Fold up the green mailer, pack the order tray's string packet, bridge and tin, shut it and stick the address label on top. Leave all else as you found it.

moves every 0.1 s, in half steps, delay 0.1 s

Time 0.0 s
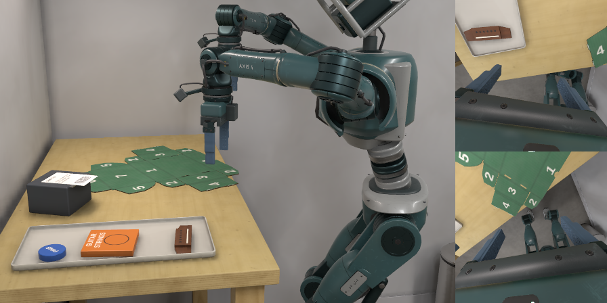C516 R501564638500600499524501597110e540522702 L495585551500600500523500597110e551533502

hold
B505502499
B517506496
B531511492
B543515489
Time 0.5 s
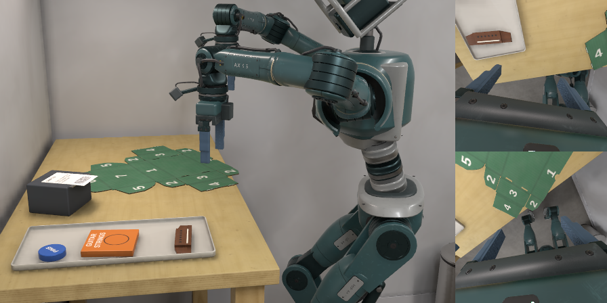C516 R497564639500600499525501597110e537522702 L490585552499600500524500597110e548533502

B549517488
B547516489
B539513491
B526509494
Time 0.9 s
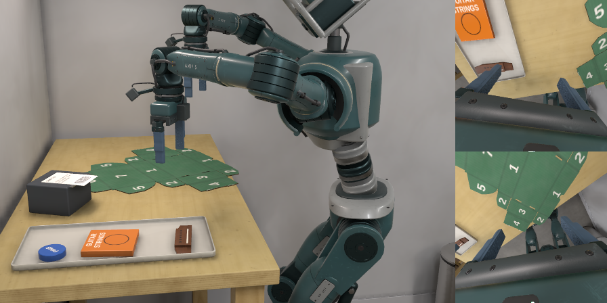C516 R475564641500600499528501596110e519522703 L465585554500600500528500596110e523533502

B510504497
hold
hold
hold
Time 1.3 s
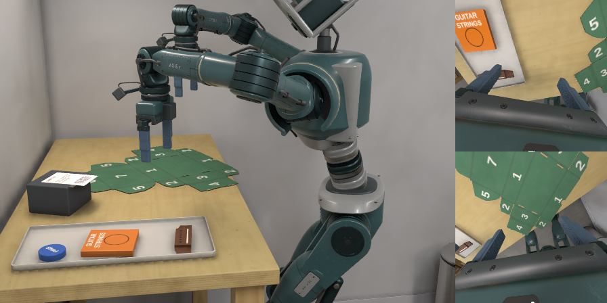C516 R471564641500600499529501596110e512522703 L460585555500600500528500596110e514533502

hold
hold
hold
hold
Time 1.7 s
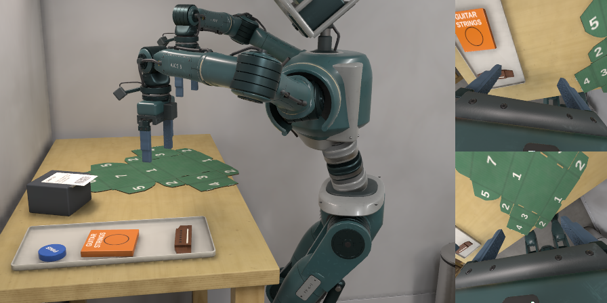C516 R471564641500600499529501596110e513522703 L460585555500600500528500596110e514533502

L498502500
L494504500500502504500
L488508500502504508500
L482512500504506512500e506510494
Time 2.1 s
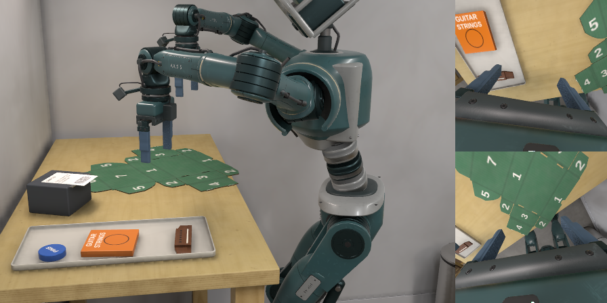C516 R471564641500600499529501596110e512522703 L459586555498600500529501596110e514533502

L476516502504508518500e508514492
L472520504504510522500e508522490
L466520508506514526500e510526488
L460518512506518530500e510528488
